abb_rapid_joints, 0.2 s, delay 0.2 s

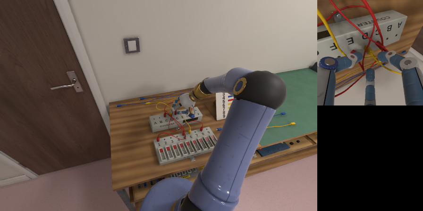R joints 51 32 29 103 27 45 -99, 548 -112 922, 34 45 -83, 48 67 56, 32, tips 0 -24 147, 21 12 147, -20 12 147. Torso joints 480. Base. Head -15 44. Camera 20 129 1509, 70 -19 -69, -26 -97 0
MoveAbsJ [51.5,31.8,29.2,102.7,26.7,45.4,-99.4], vmax, fine, tool0;
g_MoveTo 31.7;
Set_thumb [0.0,-24.2,146.5];
Set_index [20.7,12.0,147.0];
Set_middle [-20.2,12.0,146.6];
Set_torso [480.0];
Set_base [0.0,0.0,0.0];
Set_head [-15.1,43.9];

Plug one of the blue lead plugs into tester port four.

MoveAbsJ [46.8,24.7,26.6,90.3,15.6,59.2,-93.6], vmax, fine, tool0;
g_MoveTo 32.7;
Set_thumb [0.0,-24.6,146.5];
Set_index [21.4,12.6,147.0];
Set_middle [-20.9,12.6,146.7];
Set_base [-0.1,0.0,0.0];
